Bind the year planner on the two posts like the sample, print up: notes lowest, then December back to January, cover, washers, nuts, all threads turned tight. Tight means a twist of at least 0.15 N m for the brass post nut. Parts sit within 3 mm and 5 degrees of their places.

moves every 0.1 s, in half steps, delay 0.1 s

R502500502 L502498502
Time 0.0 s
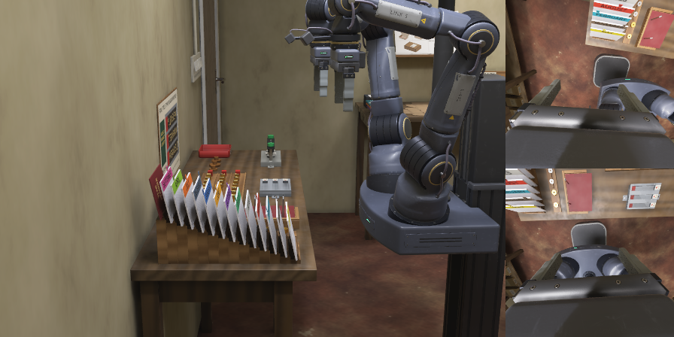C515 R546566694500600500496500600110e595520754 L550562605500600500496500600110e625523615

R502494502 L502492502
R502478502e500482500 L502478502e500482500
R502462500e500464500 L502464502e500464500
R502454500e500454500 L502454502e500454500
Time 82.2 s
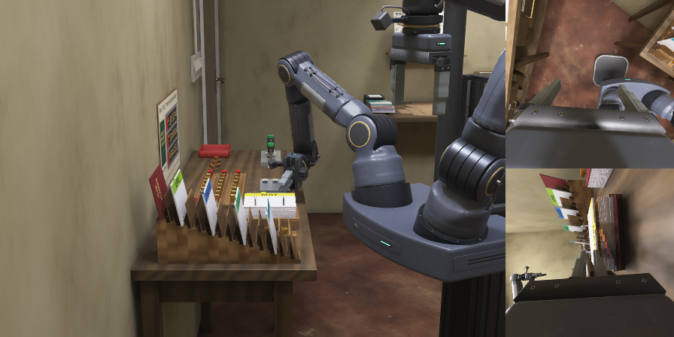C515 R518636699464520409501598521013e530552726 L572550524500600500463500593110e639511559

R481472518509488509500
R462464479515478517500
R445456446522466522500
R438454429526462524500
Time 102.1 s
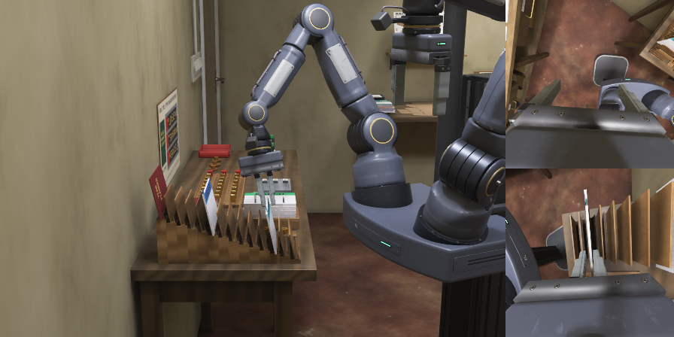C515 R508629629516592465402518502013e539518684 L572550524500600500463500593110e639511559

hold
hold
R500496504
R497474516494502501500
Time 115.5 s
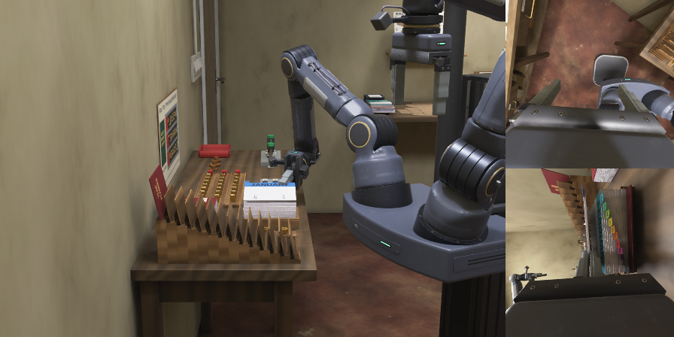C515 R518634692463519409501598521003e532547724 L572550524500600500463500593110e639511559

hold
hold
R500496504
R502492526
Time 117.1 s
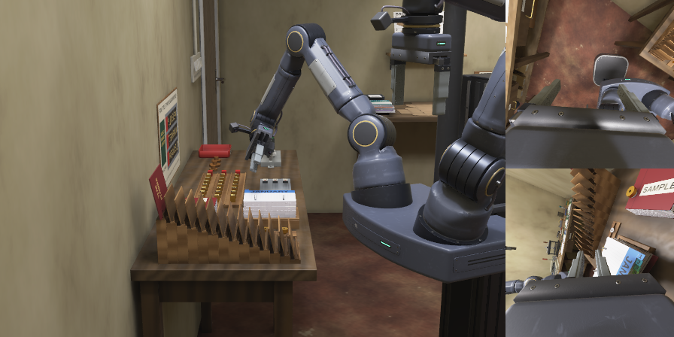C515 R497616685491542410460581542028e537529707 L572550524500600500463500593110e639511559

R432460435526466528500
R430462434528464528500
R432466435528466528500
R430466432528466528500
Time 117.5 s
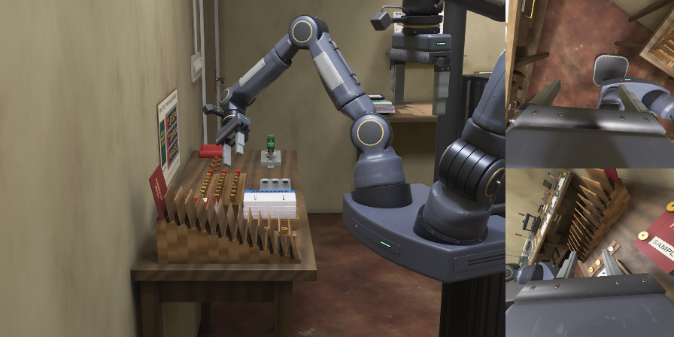C515 R482608671503559420434562543048e537524699 L572550524500600500463500593110e639511559

R430466436528466528500
R428464436529464530500
R428464436528464528500
R428464436528466528500
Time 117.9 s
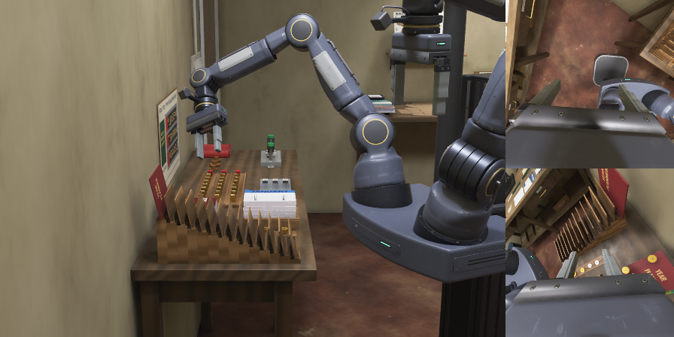C515 R466601657509576436413537533048e533524691 L572550524500600500463500593110e639511559

R430466436526466528500
R431466438526466528500
R433474443526470526500e456526431
R449496448520478520500
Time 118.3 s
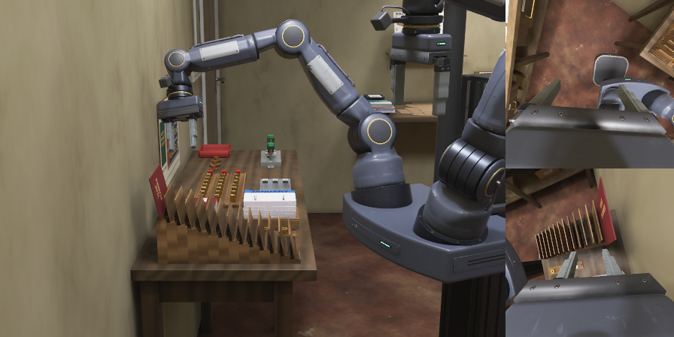C515 R450594643506589455402514514048e523528680 L572550524500600500463500593110e639511559

R470522456513486513500
R487546469
R498556478500498502500
R503552484
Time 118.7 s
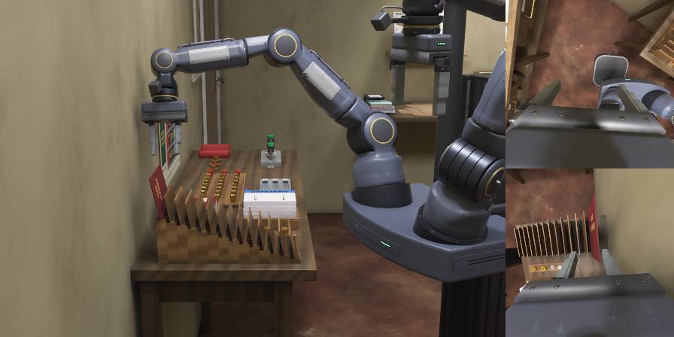C515 R442597633502594466400503503048e518533670 L572550524500600500463500593110e639511559

R503538488
R503520494
hold
hold
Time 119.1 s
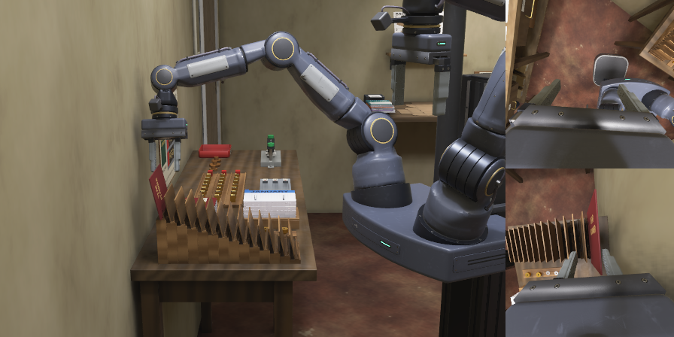C515 R442606630502594465400503502048e516535669 L572550524500600500463500593110e639511559

hold
R500498500500500500460
R500498500500500500460
R502498502500500500460
R504498502500500500460
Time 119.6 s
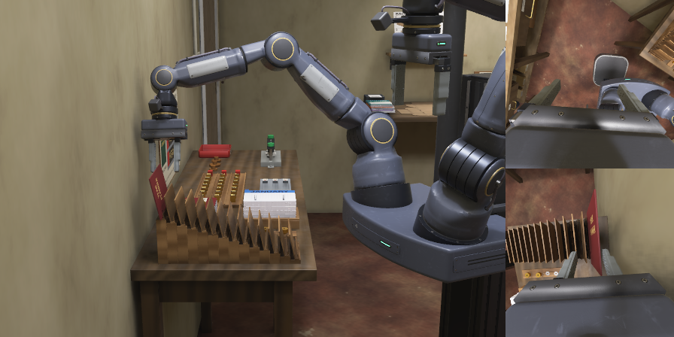C515 R442606630502594465400503502045e516535669 L572550524500600500463500593110e639511559

R502498502500500500469
hold
hold
hold
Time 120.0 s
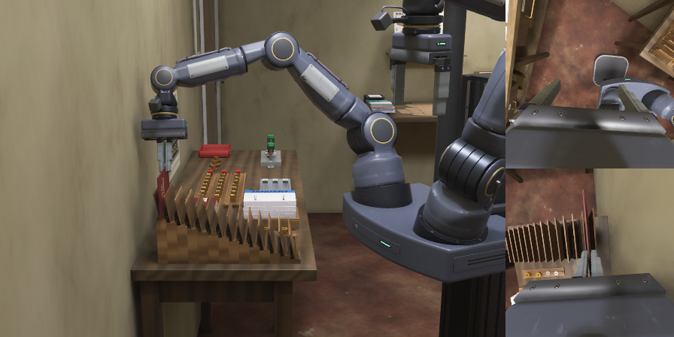C515 R442606630502594465400503502003e516535669 L572550524500600500463500593110e639511559

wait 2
R502496502
R501474514494500501500
R503448532486500501500
R503422554472500502500
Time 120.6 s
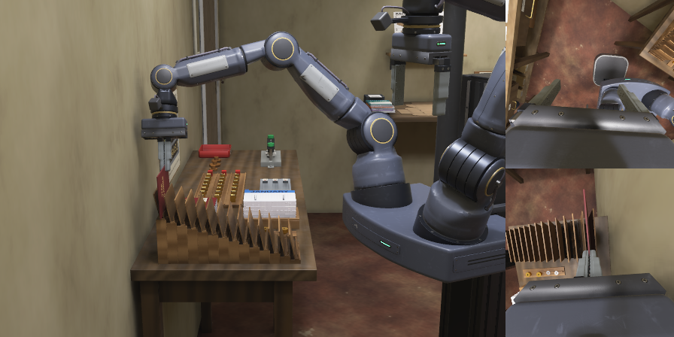C515 R442604631502593464400503502002e516534670 L572550524500600500463500593110e639511559

R502406568462502501500
R505402578456502500500
R510414575453504496500
R532450566459512489500
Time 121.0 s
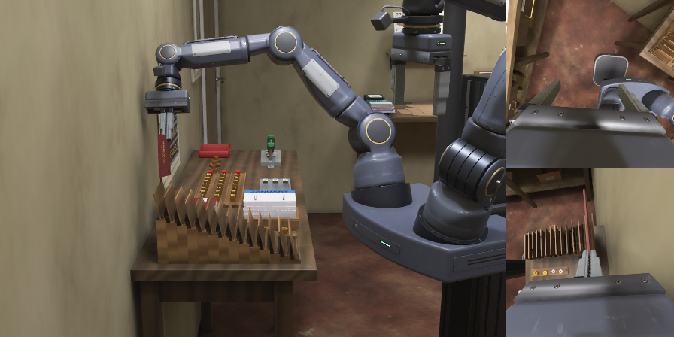C515 R443586645501581442400503503002e520532684 L572550524500600500463500593110e639511559

R553488556466520479500
R572522546473526470500
R582542541477530464500
R586550539477532462500
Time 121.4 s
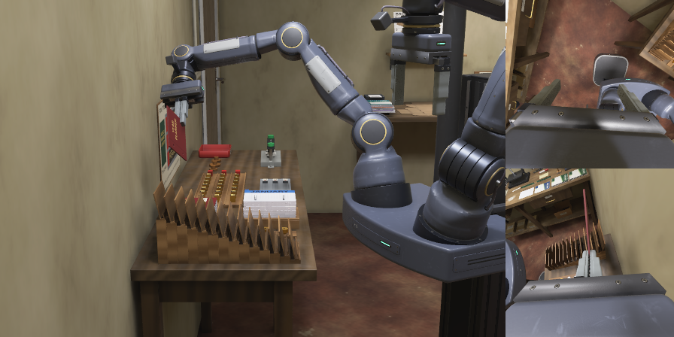C515 R452582657501564423403518514002e528529696 L572550524500600500463500593110e639511559

R586550541477530462500
R584550541479528462500
R584552541479530462500
R581550537479530464500e519496512
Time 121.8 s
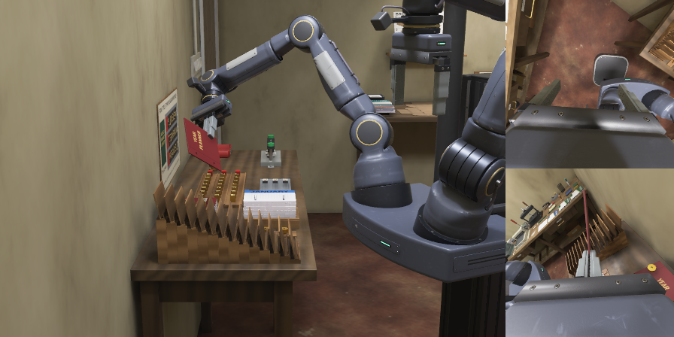C515 R470593666497549413418548530002e538525702 L572550524500600500463500593110e639511559

R584550539477530462500
R582550541477530462500
R582552543479530462500
R582552543479530462500
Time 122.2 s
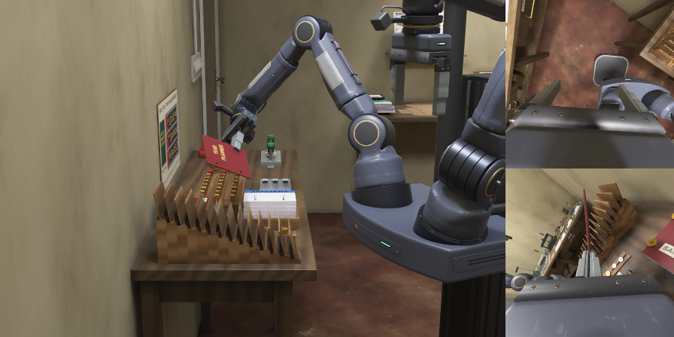C515 R487604675488536407442574536002e541525706 L572550524500600500463500593110e639511559

R582552541477530464500
R580552541477530464500
R580552543479530464500
R574550540481526465500
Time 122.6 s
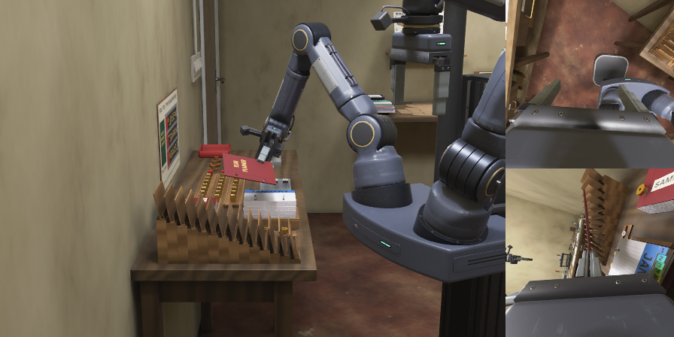C515 R504616684475525406474591531002e540530713 L572550524500600500463500593110e639511559

R565548535481524469500
R544542522486516479500
R523532510493508491500
R508516503
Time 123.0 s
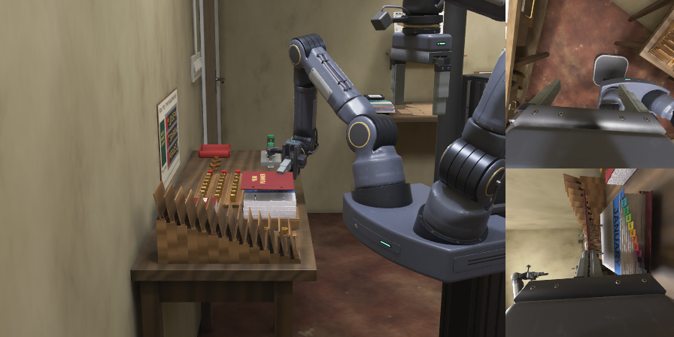C515 R517626691463519409499598521002e538540722 L572550524500600500463500593110e639511559

hold
hold
hold
hold
R502504500
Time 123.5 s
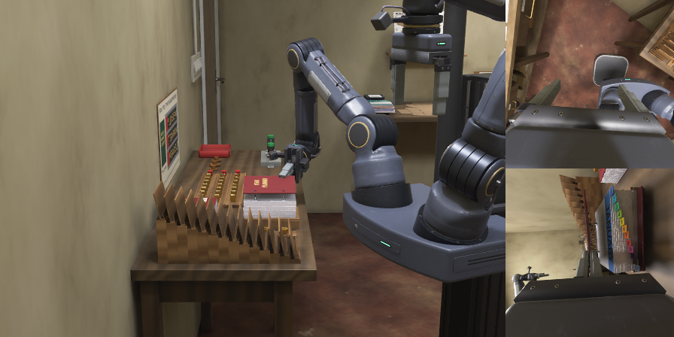C515 R518628692463519409500598521002e537542723 L572550524500600500463500593110e639511559

R502508500
R502512500
R502514498
R502514498
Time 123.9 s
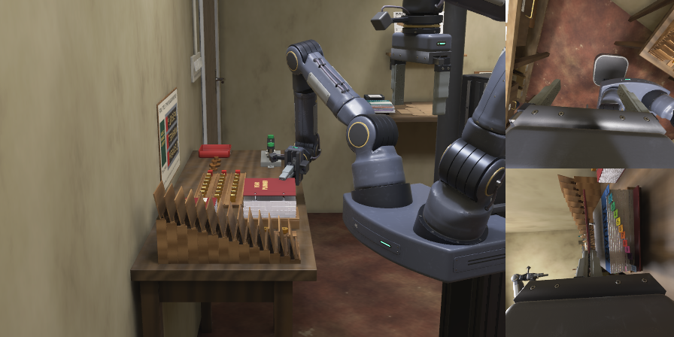C515 R518630692463519409500598520002e537543724 L572550524500600500463500593110e639511559

R500514500
R500508500
hold
hold
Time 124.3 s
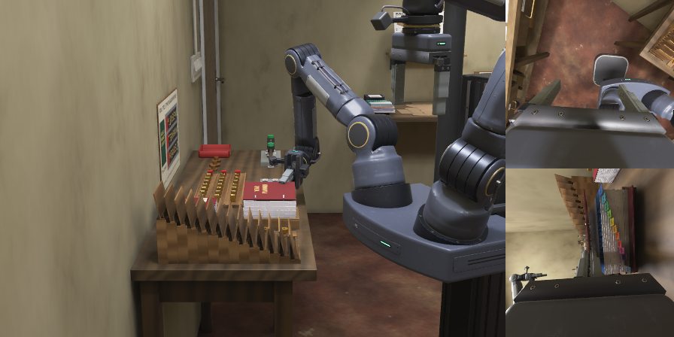C515 R518633692463519409500598521002e536546726 L572550524500600500463500593110e639511559

hold
R502498500500500500511
hold
hold
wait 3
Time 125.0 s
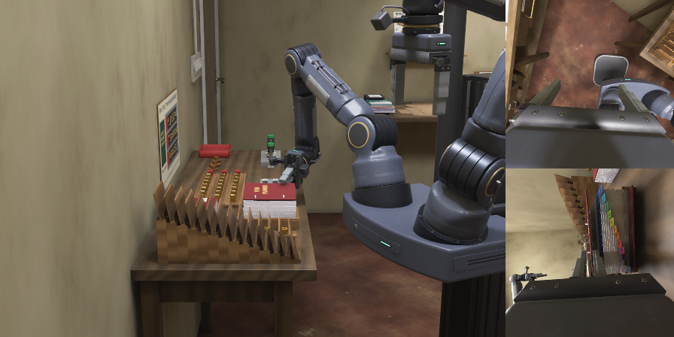C515 R518633692463519409500598521013e536546726 L572550524500600500463500593110e639511559

R501496514
R503490540
R503486558
R501484560502500498500
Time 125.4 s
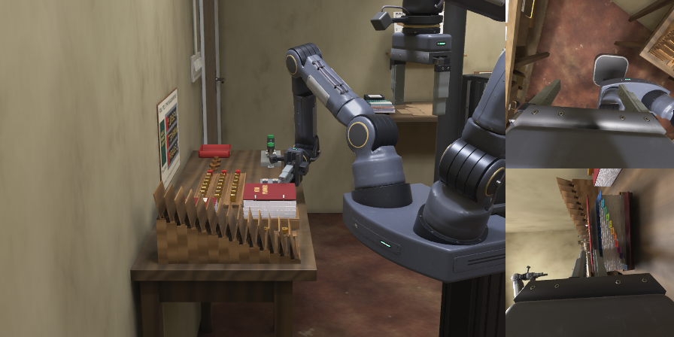C515 R518631697463519409500598521013e536546726 L572550524500600500463500593110e639511559

R493480535512498497500
R482474498526496494500
R468466459539492491517
R458462431549490488500
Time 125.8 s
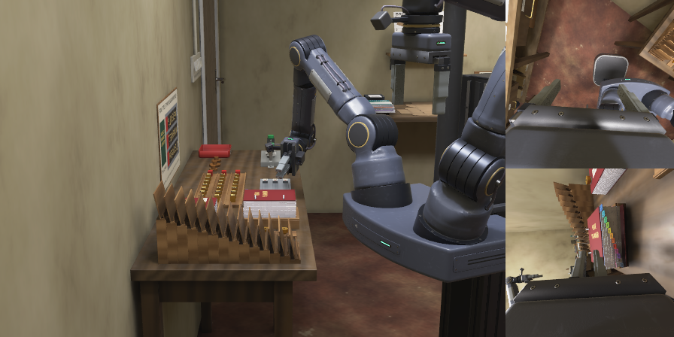C515 R515627702466532412504594533013e539540723 L572550524500600500463500593110e639511559

R453466420555490487500
R455476418557490485500
R455496421557490485500
R453520424557490487500
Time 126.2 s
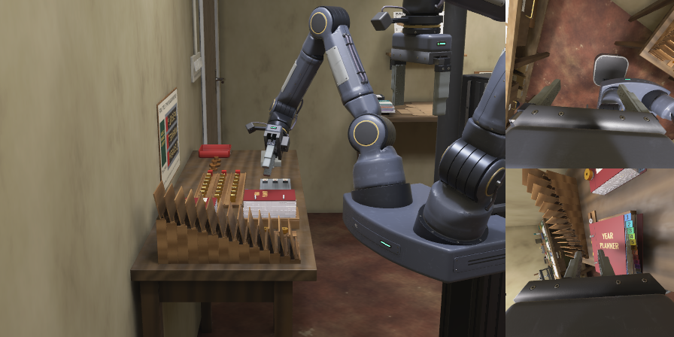C515 R505621685478568430508573568030e552518702 L572550524500600500463500593110e639511559

R449538424559490487500
R447544422559490485500
R447544424557490487500
R449542422557490487500
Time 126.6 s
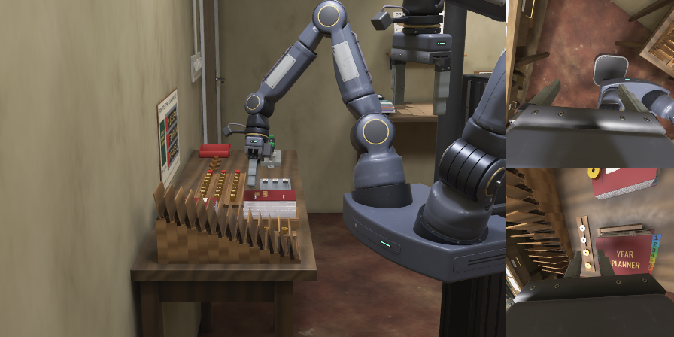C515 R495629668491593464507537593030e553515695 L572550524500600500463500593110e639511559

R456544431551492490500
R466548449542494492500e422526388
R479556470526496496500e438530413
R493560489512498499500
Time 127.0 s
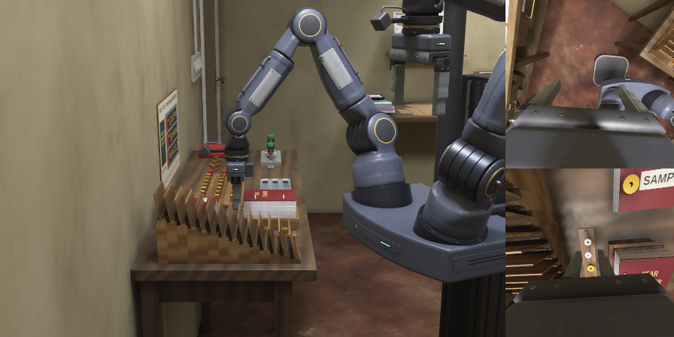C515 R486640655499600497502503600030e534520675 L572550524500600500463500593110e639511559

R502548500
R502524504
hold
R502500500
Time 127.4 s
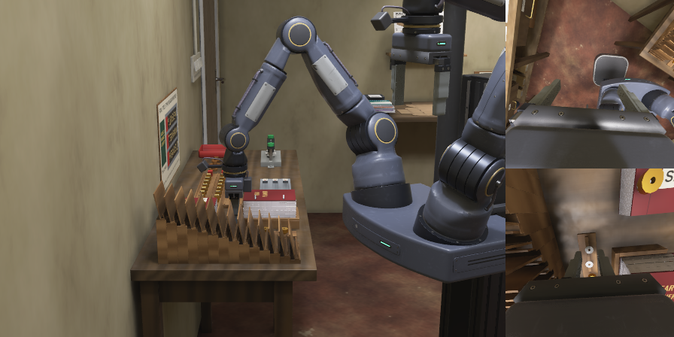C515 R485648654500600500502500600030e527524668 L572550524500600500463500593110e639511559

hold
R502504500
R502514500
R502520500
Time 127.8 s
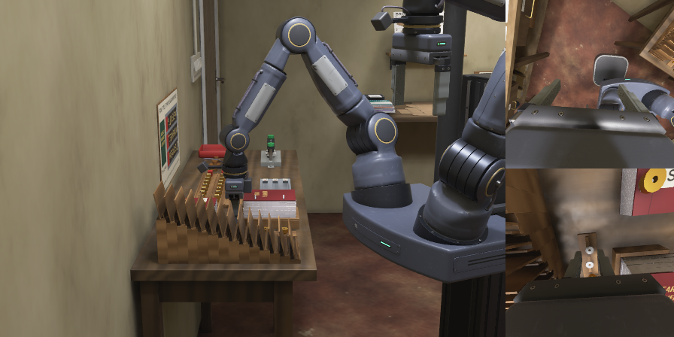C515 R485649654500600500502500600030e527525668 L572550524500600500463500593110e639511559

R502520500
R502518502
R500516502
R500512500
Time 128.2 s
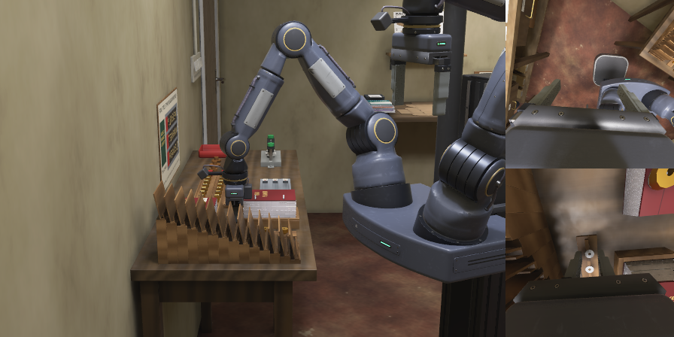C515 R485654654500600500502500600030e524527666 L572550524500600500463500593110e639511559

hold
hold
R502498502498502500494
hold
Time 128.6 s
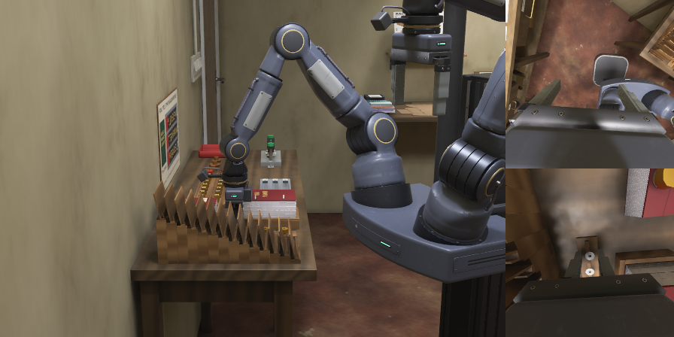C515 R485655654500600500502500600030e523528666 L572550524500600500463500593110e639511559

R502498502500500500500
hold
hold
R502500500500500500494
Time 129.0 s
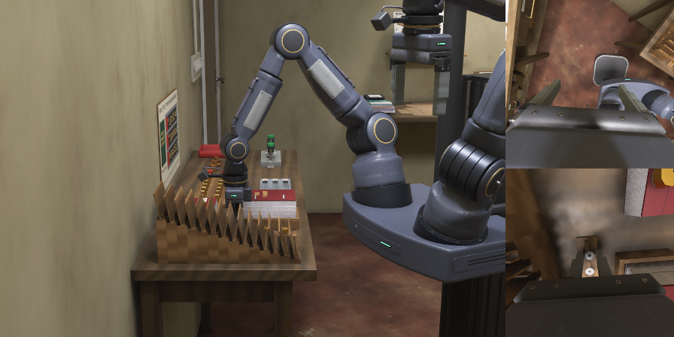C515 R485655654500600500502500600024e523528666 L572550524500600500463500593110e639511559

hold
R500498500500500500494
hold
R502498502500500500494
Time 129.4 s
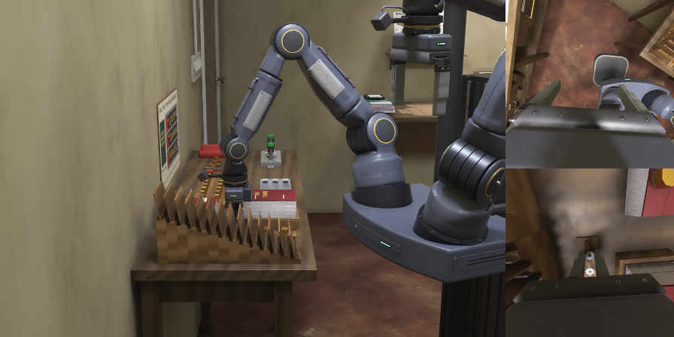C515 R485655654500600500502500600017e523528666 L572550524500600500463500593110e639511559

R502496502
R502476502
R502452502
R506432505
R511424513
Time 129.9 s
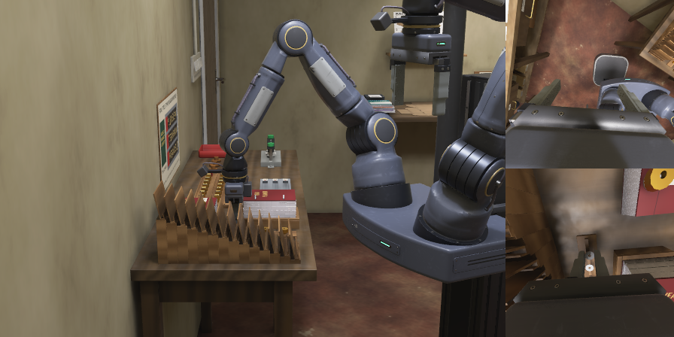C515 R485650654500600500502500600017e526525668 L572550524500600500463500593110e639511559

R525426532
R536434549
R543444559
R543456561
